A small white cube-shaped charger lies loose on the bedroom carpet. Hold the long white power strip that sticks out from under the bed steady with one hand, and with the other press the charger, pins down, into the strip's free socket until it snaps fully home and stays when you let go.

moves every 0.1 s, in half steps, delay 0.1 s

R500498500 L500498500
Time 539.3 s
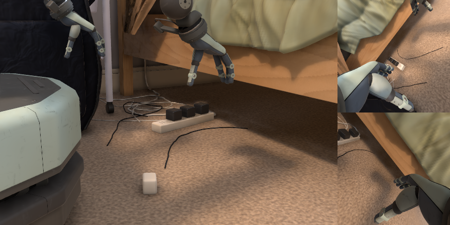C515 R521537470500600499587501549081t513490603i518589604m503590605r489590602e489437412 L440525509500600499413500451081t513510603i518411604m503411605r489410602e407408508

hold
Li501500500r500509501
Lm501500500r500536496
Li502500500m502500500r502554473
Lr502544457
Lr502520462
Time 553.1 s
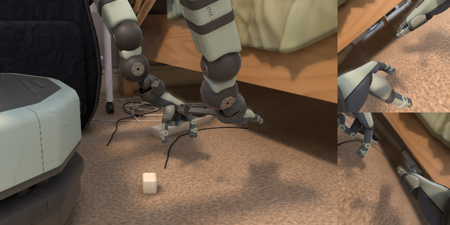C515 R537571452513597520551476582023t546587562i522618585m504629586r485622582e503469391 L504571468511597478416497446075t513505604i520417605m506417605r491466555e449464485

L481500463496578501500
L482498464497576500500
L481500463494576500500
L483500461494576500500
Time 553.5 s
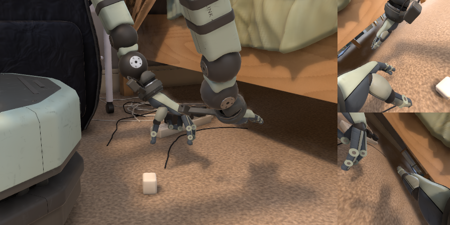C515 R537571452513597520551476582023t546587562i522618585m504629586r485622582e503469391 L500571460496596474400496500075t513505604i520417605m506417605r491466555e447463489

L482500461497576500500
L481498460497576500500
L481498460496576498500
L481498460496576498500
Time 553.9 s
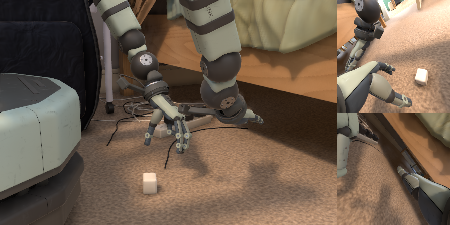C515 R537571452513597520551476582023t546587562i522618585m504629586r485622582e503469391 L494571451480596479421497561075t513505604i520417605m506417605r491466555e449468486

L480500461496574501500
L480500461496572501500
L481498463497570500500
L484498469497560500500
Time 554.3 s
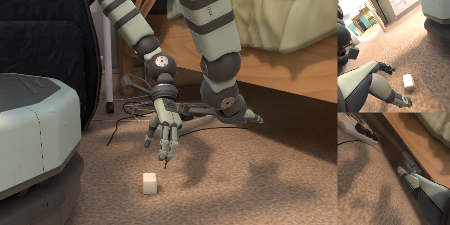C515 R537571452513597520551476582023t546587562i522618585m504629586r485622582e503469391 L490571443471595491466499594075t513505604i520417605m506417605r491466555e452476479

L486498477499542501500
L492500486500524500500
hold
hold
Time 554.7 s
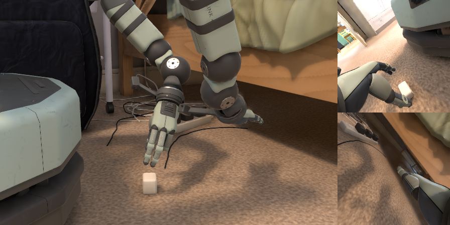C515 R537571452513597520551476582023t546587562i522618585m504629586r485622582e503469391 L488571439469595498494500600075t513505604i520417605m506417605r491466555e453480475

hold
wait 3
L500500500
hold
hold
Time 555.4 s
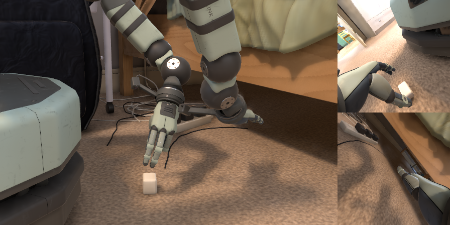C515 R537571452513597520551476582023t546587562i522618585m504629586r485622582e503469391 L488571439469595498493500600075t513505604i520417605m506417605r491466555e453480475

hold
L500508500t500495500i499503500m500504500
L501520501500498500500t500494500i499505500m500506500
L501536501t500494500m500506500
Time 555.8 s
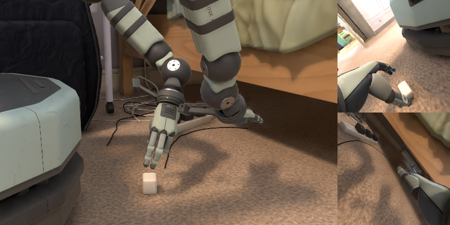C515 R537571452513597520551476582023t546587562i522618585m504629586r485622582e503469391 L488572439469595498493500600071t513502604i520419605m506419605r491466555e453481475

L501544501500496500500t499495500i500504500m500505500
L501544501t499498500i501500500m500501500
L501536501t500492500i500504500m500504500r500500499
L500528500t500498500i500501500m500502500r501500500
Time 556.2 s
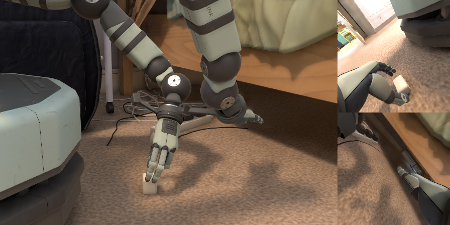C515 R537571452513597520551476582023t546587562i522618585m504629586r485622582e503469391 L488582439469595497491500600059t512496604i520423605m505424605r491466555e452492475

L500518500t500497500
Lt500502500i500501500r500500501
hold
hold
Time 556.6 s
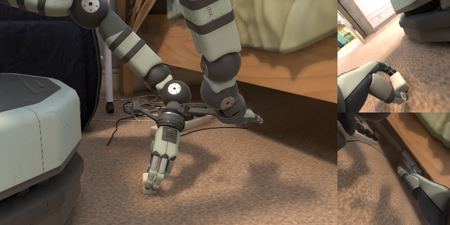C515 R537571452513597520551476582023t546587562i522618585m504629586r485622582e503469391 L489585439469595497491500600056t513494604i520425605m505426605r492466555e451495474

Lt500496500i500502500m500504500
L499500499t500495500i500505500m500505500
Lt500495500m500505500
Lt500495500i500505500m500505500
Lt500496500i500505500m500505500
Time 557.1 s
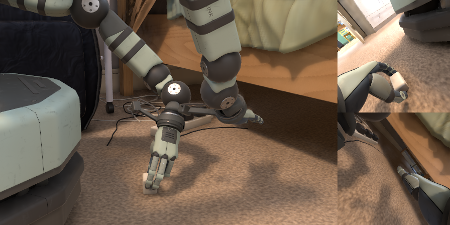C515 R537571452513597520551476582023t546587562i522618585m504629586r485622582e503469391 L489585439469595497491500600047t513490604i520430605m505431605r492466556e451495474

Lt500496500i500505500m500505500
Lt500496500i500505500m500505500
Lt500501500i500505500m500499500
Lt500499500i500501500m500501500
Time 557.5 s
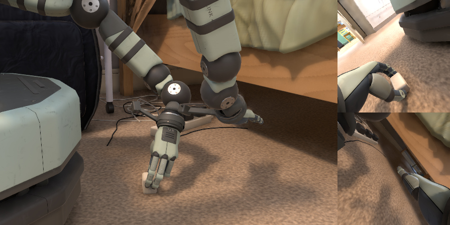C515 R537571452513597520551476582023t546587562i522618585m504629586r485622582e503469391 L489585439469595497491500600040t513488605i520435606m505435605r492466556e451495474

Lt500490499i500503499m500504499r500500499
Lt501481497i499507499m500509498r500500497
Lt502476494i499511498m500511497
L499492501
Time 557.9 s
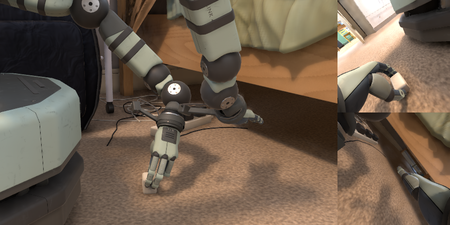C515 R537571452513597520551476582023t546587562i522618585m504629586r485622582e503469391 L489585439469595497491500600037t513486605i520436605m506436605r492466554e451495474

L499480501t502477494i499513497m499513496r500500498
L501464504500496500500r500500498
L503448506500492500500m499513497r500500498
L507446521500478500500
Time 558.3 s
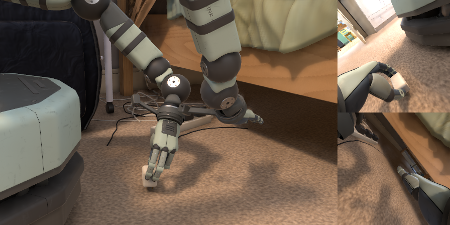C515 R537571452513597520551476582023t546587562i522618585m504629586r485622582e503469391 L489578440469595497488500599036t513486604i520437605m505437605r492466551e453487476

L510458543500458500500i499512498m500512497r500500498
L514470558500440500500
L517478567500430500500
L518484574500426500500r500499498e472462566
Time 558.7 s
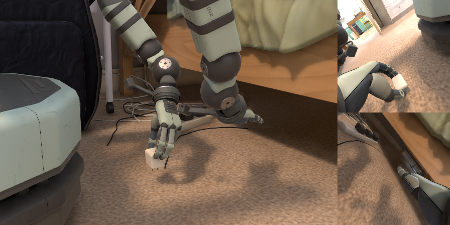C515 R537571452513597520551476582023t546587562i522618585m504629586r485622582e503469391 L492571451473595485449499586036t513486604i520437605m505437605r492466549e450474486

L517486575499424499500
L517484575501424499500
L515484574500424500500
L515484571500424500500r500499499
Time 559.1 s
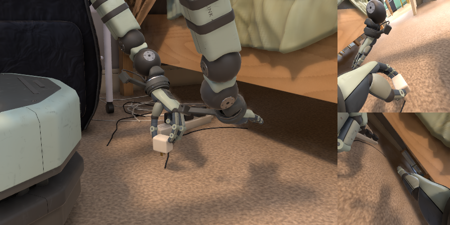C515 R537571452513597520551476582023t546587562i522618585m504629586r485622582e503469391 L496568466486595472410500544036t513486604i520437605m505437605r492465548e443466498

L517484573501424499500
L518484571501426499500
L517484570500426500500
R494500506500498500500 L513484568500424500500
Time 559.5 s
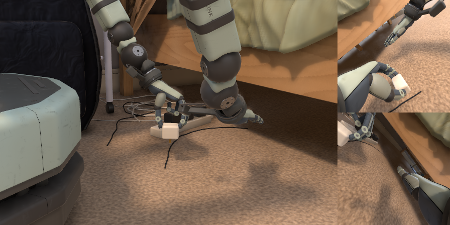C515 R537571452513597520551476582023t546587562i522618585m504629586r485622582e503469391 L500565480502595469400500494036t513486604i520437605m505437605r492464547e439462502

R484502515500496500500 L507486568501424499500
R467506532500494500500 L500490564500424500500
R445512550500492500500 L493494562500424500500
R431516563500490500500 L487496559501424501500
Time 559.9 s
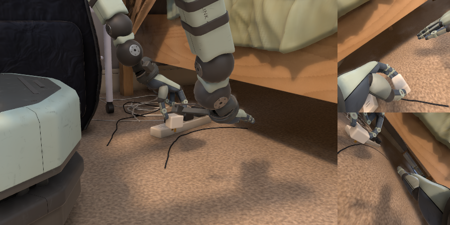C515 R532572457512597521549476584023t546587562i522618585m504629586r485622582e502470394 L502563495518595475420500441036t513486604i520437605m505437605r492464547e437458503

R423518570500488500500 L484498559501424501500
R423518573500488500500 L484498559501424499500
R423518573500488500500 L484500559501422499500
R423516573501488499500 L484500559500422500500
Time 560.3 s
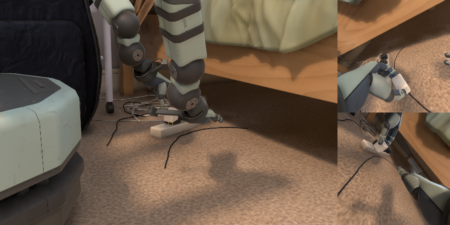C515 R513577475510597522540476589023t546587562i522618585m504629586r485622582e495475407 L499563510530595491472500404036t513486604i520437605m505437605r492464547e441462499

R422518572501488499500 L486498558501422501500
R422518572500488500500 L484498559501422501500
R423516573500488500500e464536540 L484500559500422500500
R428516569500488500500e474546525 L486500558500426500500
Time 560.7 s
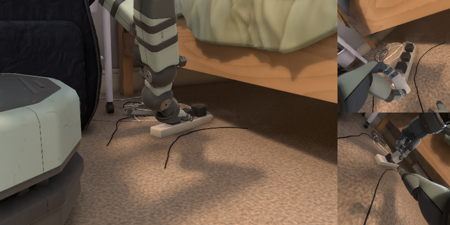C515 R496581491508597523532476592023t546587562i522618585m504629586r485622582e487481417 L496563524530595509530500405036t513486604i520437605m505437605r492464547e446471494

R431516563500488500500e480552514 L487500553501432501500
R441512554500490500500e484552507 L488498545501442501500e528570443
R454508541500494500500e484542507 L489498535501456501500e521568441
R473504526501496499500 L498494521501472499500e512564455
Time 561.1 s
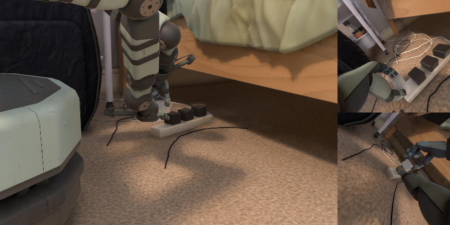C515 R484584502506597523525476594023t546587562i522618585m504629586r485622582e484489419 L494563534523595520565500424036t513486604i520437605m505437605r492464547e449482487

R487502512 L500496508501486499500e503542475
L501496501501496499500
L500496500
hold
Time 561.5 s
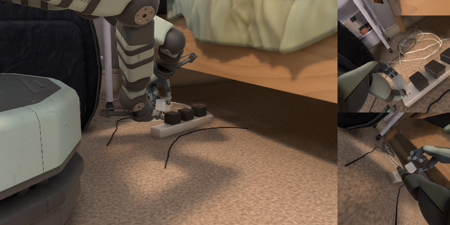C515 R482584504506597523524476594023t546587562i522618585m504629586r485622582e482493421 L494563535521595522572500431036t513486604i520437605m505437605r492464547e451490481

hold
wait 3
R500496500 L497498500
hold
L497496500
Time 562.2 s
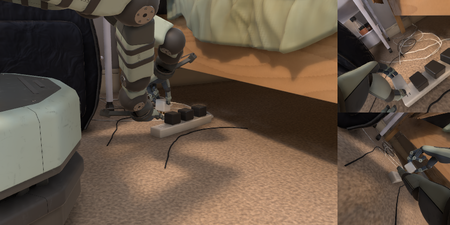C515 R482584504506597524524476594023t546587562i522618585m504629586r485622582e482492421 L494563535521595523572500431036t513486604i520437605m505437605r492464547e451490481

hold
Lt502475494m499512496
R500502503 L497502500t504465488i498518496m499517494
R500504508 L496506498504500499500t504464487i498519495m499518493
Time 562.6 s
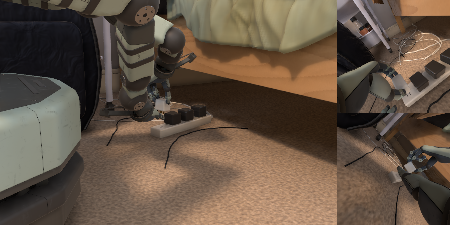C515 R482584504506597524524476594023t546587562i522618585m504629586r485622582e482492421 L494563536521595523572500431036t513486605i520437605m505437605r492464547e451489481

R498510516e492530500 L496512498507500499500t504462486i498520495m500520493
R498518521e484542501 L494518497509502497500
R501522524 L494522497509502497500e499512496
R499520525 L496520498507500499500e500520486
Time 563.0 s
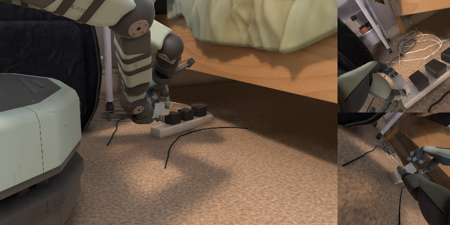C515 R482587508506597523524476594023t546587562i522618585m504629586r485622582e480497421 L493567535523593527572503430036t513486605i520437605m506437605r492464547e451491481

R498522518e473542504 L499520499t504462485e496528484
R500522508e480540497 L497518500e496530490
R500520503 L499512499e494526494
R500516500 L499508499
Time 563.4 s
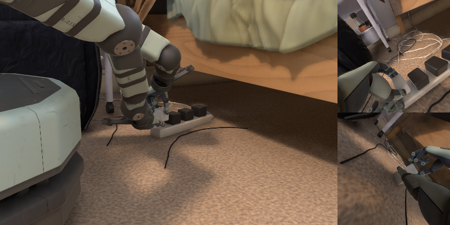C515 R481593512506597523524476594023t546587562i522618585m504629586r485622582e474507422 L493571535523593529572504430036t513485605i520437605m506437605r492464547e450497478

R500512500
R500508500
Rr500501499
Rr500501499
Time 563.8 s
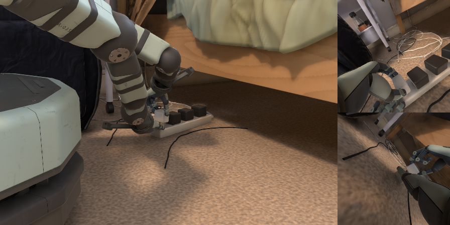C515 R481595512507597524524475594024t546587562i522618585m504630584r485622581e472509422 L493572535523593529572504430036t513485605i520437605m506437605r492464547e450498478

Rr500501499
hold
Rm499497503 Lt505461484i498520494m498520492
L500500500501500499500
Rm499496504 L499502499503500497500
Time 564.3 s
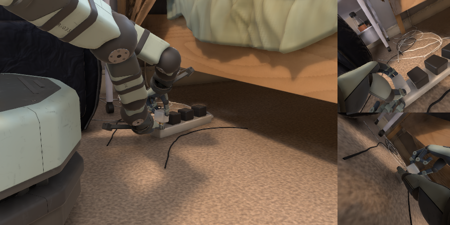C515 R481595512507597524524475594024t546587562i522618585m504630584r485623581e472509422 L493572535523593529572504430036t513485605i520437605m505437605r492464547e450498478

L499506499
Rm500497504 L499510499501500499500
R500502497m500497504 L499514499501500499500
L497512500
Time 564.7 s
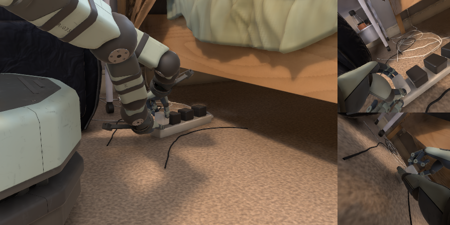C515 R481595512507597525524475594024t546587562i522618585m504630584r485623581e472509422 L493575535524592531572504431035t514485605i520437605m504437605r492464547e449501477

Rm500495505 L499514499
Rm499495506 L499514499
Rm499495506 L497518497500500500500
L494526497t502460484i498522494m500520492
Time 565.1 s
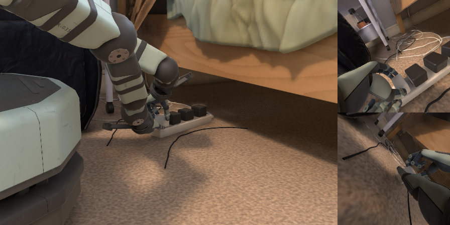C515 R482595512507597525524474594024t546587562i522618585m504630585r485623581e472509422 L493576536525591532572504431035t515485604i520437605m504438605r492464547e448505476

L493532496
R499504499 L492538494
L492538494
L492538494
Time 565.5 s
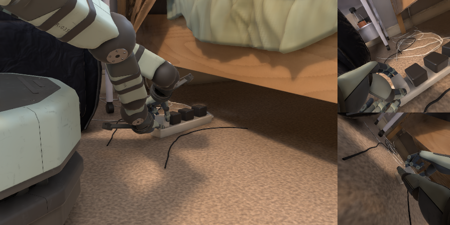C515 R481594512507597525524474594024t546587562i522618584m503629585r485623581e472509422 L493577536525591533573505431035t515485604i521437605m505438604r492464547e447507475

L492538494
hold
hold
L492532494
